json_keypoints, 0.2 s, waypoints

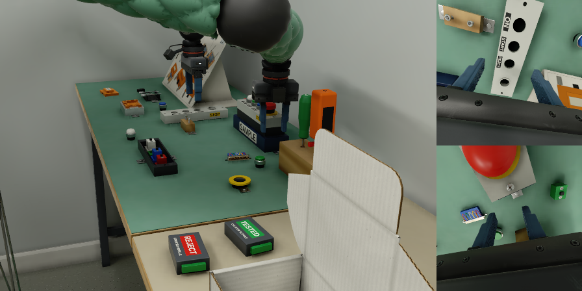R 771 -371 78, 0 0 -100, 83 -55 0, 44. L 813 18 85, 0 1 -100, 35 94 1, 80. Base. Camera -188 -1269 498, 61 71 -34, 76 -65 0
{"right": {"points": [771.6, -371.3, 197.9, 744.7, -353.2, 78.0, 797.9, -388.3, 77.7]}, "left": {"points": [813.1, 17.3, 205.2, 831.0, 65.0, 85.6, 795.7, -28.6, 84.8]}, "base": [0.0, 0.0, 0.000]}

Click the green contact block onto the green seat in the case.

{"right": {"points": [817.4, -398.7, 198.1, 791.3, -380.2, 78.1, 843.3, -417.1, 78.0]}, "left": {"points": [813.1, 17.5, 205.0, 831.0, 65.1, 85.3, 795.7, -28.5, 84.6]}, "base": [0.0, 0.1, 0.000]}
